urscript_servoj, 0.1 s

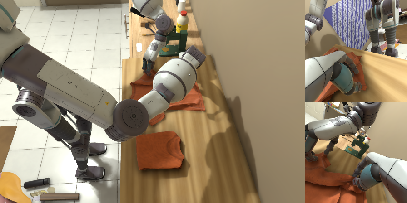R joints 61 21 -74 79 81 -51 -37, 655 114 53, 0 5 -100, 13 99 5, 0, tips 21 53 151, 31 68 154, 6 66 153. L joints 77 50 -106 97 119 -54 -90, 483 168 35, -5 -4 -100, 47 88 -6, 32, tips 22 -32 153, 30 -84 155, 6 -84 155. Torso joints 569. Base. Camera 438 -731 922, 4 60 -80, 100 -7 0
servoj([1.0604, 0.3692, -1.2935, 1.3706, 1.4058, -0.8883, -0.6536]) # right
rq_move(255) # right
set_thumb([0.021, 0.053, 0.151]) # right
set_index([0.031, 0.068, 0.154]) # right
set_middle([0.006, 0.066, 0.153]) # right
servoj([1.3402, 0.8768, -1.8423, 1.6979, 2.0760, -0.9397, -1.5749]) # left
rq_move(187) # left
set_thumb([0.022, -0.032, 0.153]) # left
set_index([0.030, -0.084, 0.155]) # left
set_middle([0.006, -0.084, 0.155]) # left
set_torso([0.569])
set_base([0.000, 0.000, 0.0000])

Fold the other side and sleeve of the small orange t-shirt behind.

servoj([1.0617, 0.3701, -1.2930, 1.3722, 1.4054, -0.8884, -0.6528]) # right
set_thumb([0.025, 0.075, 0.141]) # right
set_index([0.029, 0.049, 0.146]) # right
set_middle([0.007, 0.061, 0.150]) # right
servoj([1.3467, 0.8694, -1.8612, 1.6945, 2.0677, -0.9229, -1.5730]) # left
